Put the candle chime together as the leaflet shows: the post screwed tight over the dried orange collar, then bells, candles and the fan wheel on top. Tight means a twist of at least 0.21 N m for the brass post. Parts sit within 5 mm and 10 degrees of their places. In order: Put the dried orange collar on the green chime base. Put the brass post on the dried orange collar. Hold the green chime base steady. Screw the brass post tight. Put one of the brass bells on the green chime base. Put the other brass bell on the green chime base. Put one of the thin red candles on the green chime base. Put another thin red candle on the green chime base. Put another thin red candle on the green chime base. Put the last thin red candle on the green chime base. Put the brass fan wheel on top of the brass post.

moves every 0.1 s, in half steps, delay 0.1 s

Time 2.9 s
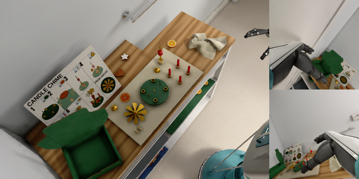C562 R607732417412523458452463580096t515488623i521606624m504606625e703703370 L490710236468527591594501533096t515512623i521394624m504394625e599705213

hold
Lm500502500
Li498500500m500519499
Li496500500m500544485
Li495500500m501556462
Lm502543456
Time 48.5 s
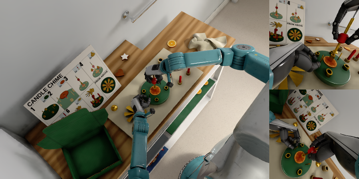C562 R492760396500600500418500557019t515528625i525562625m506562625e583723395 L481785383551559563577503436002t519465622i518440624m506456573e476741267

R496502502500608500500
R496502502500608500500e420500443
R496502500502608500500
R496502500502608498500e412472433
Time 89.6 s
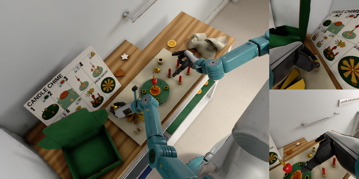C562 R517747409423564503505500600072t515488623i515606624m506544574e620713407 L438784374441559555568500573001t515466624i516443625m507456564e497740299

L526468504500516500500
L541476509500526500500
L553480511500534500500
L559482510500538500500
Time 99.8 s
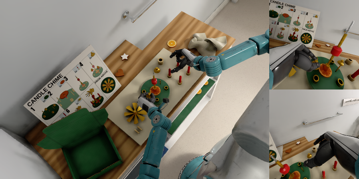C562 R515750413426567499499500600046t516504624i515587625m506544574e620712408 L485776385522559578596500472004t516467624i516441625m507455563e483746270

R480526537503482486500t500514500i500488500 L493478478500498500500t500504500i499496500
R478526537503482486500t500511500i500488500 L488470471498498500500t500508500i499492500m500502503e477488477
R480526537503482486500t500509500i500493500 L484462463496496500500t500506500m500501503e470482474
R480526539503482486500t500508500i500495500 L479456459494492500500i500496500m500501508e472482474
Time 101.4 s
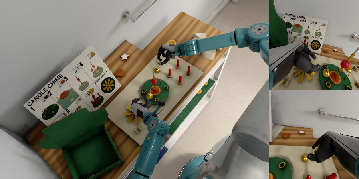C562 R502772433455587480459500591014t515527624i515567625m507543574e602707409 L477762370515564575598500481014t515474624i515433625m506457574e474740260

R494512498
R496510498502498498500e488496499
R498506500
R498502500
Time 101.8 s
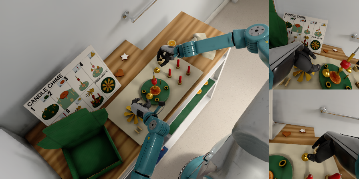C562 R501774433457588480457500591014t515527624i515567625m507543574e599707408 L477762370515564575598500481014t515474624i515433625m506457574e474740260

hold
hold
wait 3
R498504500
R496510498500500498500
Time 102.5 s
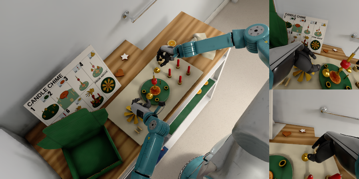C562 R501775433457588480458500591014t515527624i515567625m507543574e599707408 L478762370515564575598500481014t515474624i515433625m506457574e474740260

R494518496
R492524495
R490526495
R488528495
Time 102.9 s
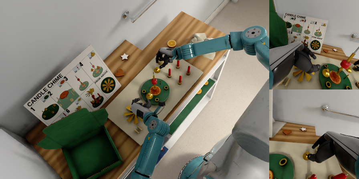C562 R499779432458588480457500590014t515527624i515567625m507543574e596710407 L478762370515564575598500481014t515474624i515433625m506457574e474740260

R488528495
R490526497t500502500i500499500
R494520496t500505500i500497500
R496512498500500500500
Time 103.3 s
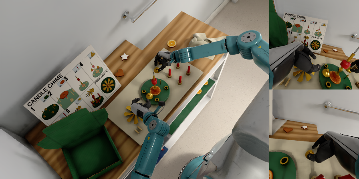C562 R497784431458588480457500590013t516527624i515567625m507543574e594713405 L477762370515564575598500481014t515474624i515433625m506457574e474740260

Rt500504500i500497500
Rt500504500i500496500
hold
Rt499504500i500496500
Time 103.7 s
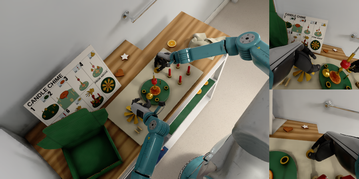C562 R497785430458588480457501590006t516533624i516563625m507543574e593714404 L478762370515564575598500481014t515474624i515433625m506457574e474740260

Rt499504500i500496500
Rt499504500i500496500
Rt500501500i500499500
Rt501505498i501496498m500500499
Rt501509497i501492497m500500497
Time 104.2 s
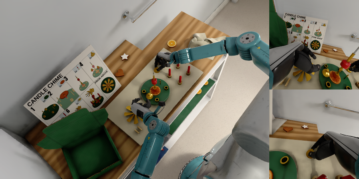C562 R497785431458588480457500590002t515535625i516560626m507543574e593714404 L478762370515564575598500481014t515474624i515433625m506457574e474740260

Rt501510497i501491497
Ri501491497m500500497
Rt501509497m500500497
Rt501507498i501492498m500500497
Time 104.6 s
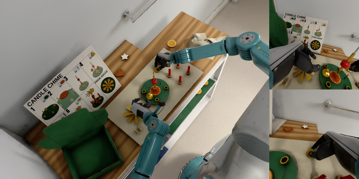C562 R497785431458588480457500590000t515536624i516559625m507544571e593714404 L478762370515564575598500481014t515474624i515433625m506457574e474740260

R500498500t500503499i500497499m500500497
R500492500m500500497
R500480498m500500497
R500468492
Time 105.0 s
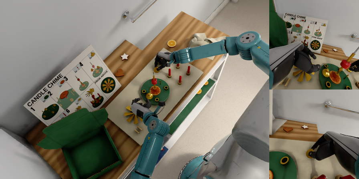C562 R497783430458588480457501590001t515536624i516559625m507544567e593713405 L478762370515564575598500481014t515474624i515433625m506457574e474740260

R502460476500502500500
R507458453500506500500e523482513
R510456429500508500500
R513454415500510500500t501505499i501495499
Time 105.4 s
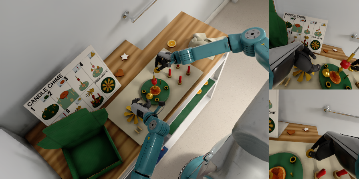C562 R498776424457588481460500592001t515536624i516560625m507544566e597710406 L478762370515564575598500481014t515474624i515433625m506457574e474740260

R513458417500510500500t501506498i501494498
R510468429498508498500t501507498i501493498m500501499
R505482450498506498500t501508498i501492498m500501498
R502496472500504500500t501509497i501492497
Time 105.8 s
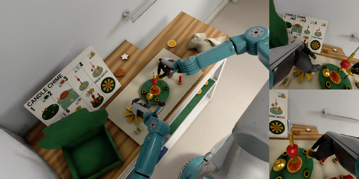C562 R500768408456588484466501594001t515536624i516559625m507544566e600710407 L478762370515564575598500481014t515474624i515433625m506457574e474740260

R501504488t501506498i501495498m500500498
R502506496500502500500t500503499i500497499m499500500
R500506500m500499501e496496500
Rm500499502
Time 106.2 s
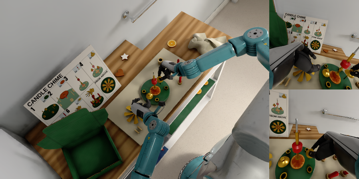C562 R500769405456588485468500595001t515536624i516560625m506545564e599711407 L478762370515564575598500481014t515474624i515433625m506457574e474740260

R500502500
hold
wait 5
R502502500
R504506500
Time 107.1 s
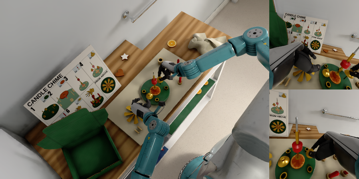C562 R500769405456588485468500595001t515536624i516560625m507544566e599710407 L478762370515564575598500481014t515474624i515433625m506457574e474740260

R502508500
R500510498
R500512498
R500512500
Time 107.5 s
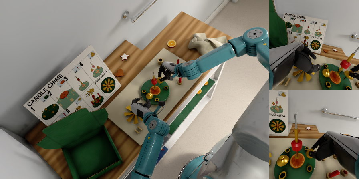C562 R501771405456588485468500595001t515536624i516560625m507544566e599711407 L478762370515564575598500481014t515474624i515433625m506457574e474740260

R500510500
R500510500
R500512500
R500512500
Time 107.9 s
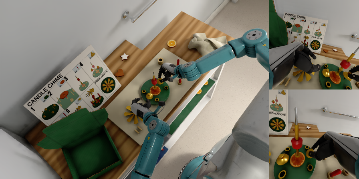C562 R501773405456588485468500595001t515536624i516560625m507544566e599712406 L478762370515564575598500481014t515474624i515433625m506457574e474740260

R500512500
R500510500
R500506500
R500504500
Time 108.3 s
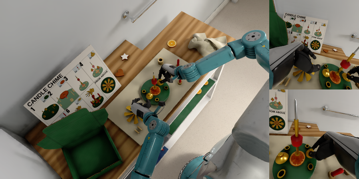C562 R501775405456588485468500595001t515536624i516560625m507544566e599714406 L478762370515564575598500481014t515474624i515433625m506457574e474740260

hold
hold
Rt500502499m500500501 L514500503500506500500
R500500500t500501500i500499500 L534500506502512500500
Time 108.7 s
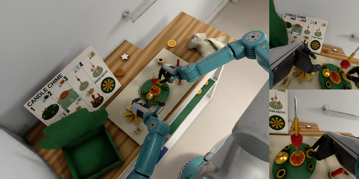C562 R501776405456588485468500595001t515536624i516560625m507544566e598714406 L478762370515564575598500480014t515474624i515433625m506457574e474740260

Rt500499500i500501500m500500499 L563500512502524500500
R500498500m500500499 L583500517504532498500e503502510
R504490502t500499500i500501500 L591500520504536498500e503500516
R508480503t500498500i500502500 L590502524504536498500e505500522
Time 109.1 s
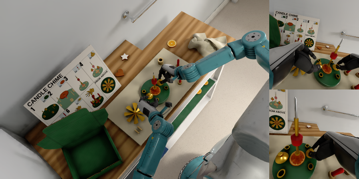C562 R501776405456588485468500595003t515535624i516561625m507544565e599714406 L492762373530562572593499463014t515474624i515433625m506457574e475741262

R516462507t500494500i499505500m500500501 L578504535504530498500e508500534
R525452512t500493500i499505500m500499503 L565508546504526498500
R540450524t500494500i500504500m500498504 L550512555502520498500
R552454535m499500506e557462516 L540514562502516498500
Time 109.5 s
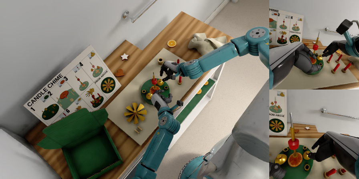C562 R505767407456588485468500595010t515529624i515565625m507543567e605709409 L509763381545560566583500444014t515474624i515433625m506457574e477741271

R567460548t500498500i500501500m499501505e571460514 L536514566502514500500
R576466557e583466507 L534512564502514500500
R580468561m500500502e586468501 L530512556500512500500
R582468561m500500502e586466495 L523508547500510500500
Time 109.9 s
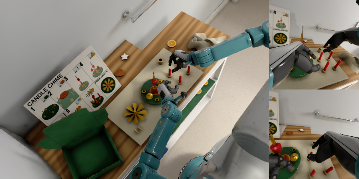C562 R519759418456588485468500595014t515527624i515567625m506543572e622701410 L516766395552559562576500435014t515474624i515433625m506457574e482740283

R582468561e583468489 L516506531502506498500
R582470561e577468485 L509504519
R580468561 L504504508500502500500
R576470559
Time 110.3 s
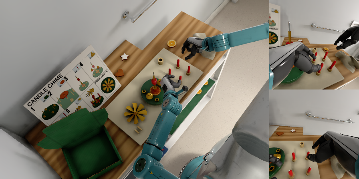C562 R534753429456588485468500595014t515526624i515567625m506543574e635696408 L519767400555558560574500433014t515474624i515433625m506457574e484739287

R565474552
R553478543
R538484530
R523490517
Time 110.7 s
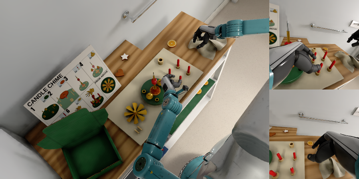C562 R548748440456588485468500595014t515526624i515567625m506543574e647692404 L520767401555559559573500432014t515474624i515433625m506457574e484739288

R510496507
hold
hold
hold
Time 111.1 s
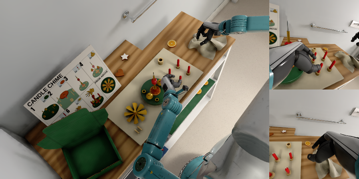C562 R552746442456588485468500595014t515526624i515567625m506543574e649691403 L520767401555559559573500432014t515474624i515433625m506457574e484739288

hold
L502502502
L504506506
L509512511
L513516513
L515520515
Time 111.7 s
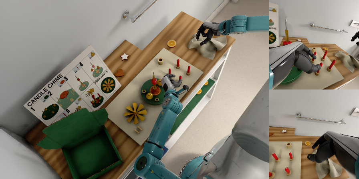C562 R552746442456588485468500595014t515526624i515567625m506543574e649691403 L521768402555559559573500432014t515474624i515433625m506457574e485739289

L515520515
L513520515
L513520515t500498500i500501500
L511514511t500496500i500503500
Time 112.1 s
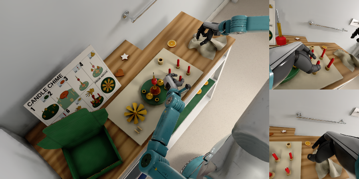C562 R552746442456588485468500595014t515526624i515567625m506543574e649691403 L524773405555559559573500432014t515474624i515433625m506457574e490741292

L506510506
Lt500497500i500503500
L500502502t500497500i500503500
Lt500497500i500503500
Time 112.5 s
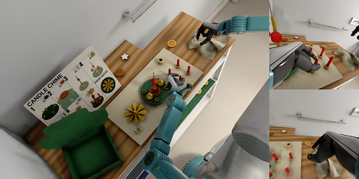C562 R552746442456588485468500595014t515526624i515567625m506543574e649691403 L525775407555559559573500432009t515470624i516435625m506457574e492741293

Lt500497500i500504500
Lt500497500i500504500
Lt500497500i500504500
Lt500497500i500504500
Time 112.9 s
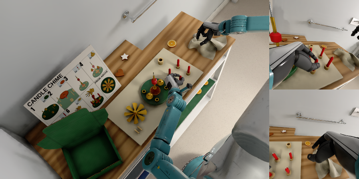C562 R552746442456588485468500595014t515526624i515567625m506543574e649691403 L525775407555559559573500432003t515466624i516440625m506457574e493741293

Lt500499500i500502500
Lt500498499i500503499
Lt500494498i501506498m500500497
Lt501490497i502509497
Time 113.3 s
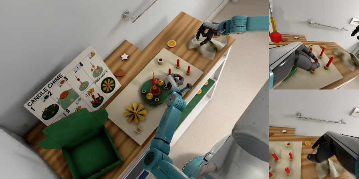C562 R552746442456588485468500595014t515526624i515567625m506543574e649691403 L525775407555559559573500432001t515466624i516442625m506457574e492741293

Lm500500497
Li501509497m500500497
L500494500m500500497
L500482500m500500497
